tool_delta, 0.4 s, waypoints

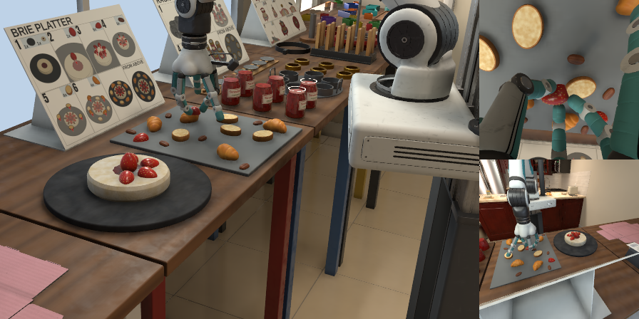R -89 476 1395, 2 100 -1, -95 2 -30, 24, tips 0 -20 146, 107 -35 134, 12 16 146, -12 16 146, -108 -35 134. Camera 1413, 2 40 92, 100 -4 0

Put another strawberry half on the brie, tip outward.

R570567479503504465498t500502500i499500501m500499499r501498500l498500498
